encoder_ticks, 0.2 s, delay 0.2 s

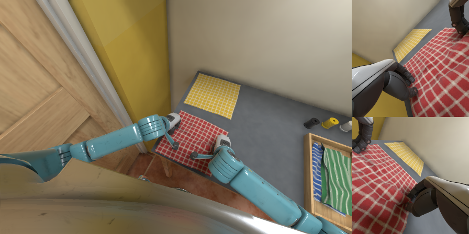R joints 21 24 -64 120 -15 -95 76, 359 -89 795, 3 0 -100, 98 -21 3, 4, tips 16 41 122, 21 59 124, 4 61 124. L joints 18 29 -50 118 1 -73 46, 402 107 795, 3 -1 -100, -98 21 -3, 14, tips 16 -34 124, 21 -63 125, 4 -63 125. Torso joints 325. Base. Camera 128 19 1366, 51 15 -85, 27 -96 0
2282,2318,1319,3410,1882,963,2908,4,16,41,122,21,59,124,4,61,124,2253,2382,1480,3390,2059,1216,2572,14,16,-34,124,21,-63,125,4,-63,125,325,0,0,2048

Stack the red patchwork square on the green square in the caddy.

2283,2318,1319,3410,1882,964,2908,8,15,36,124,21,60,126,4,60,125,2252,2382,1479,3389,2058,1217,2572,0,17,-49,118,21,-53,122,4,-57,123,325,0,0,2048
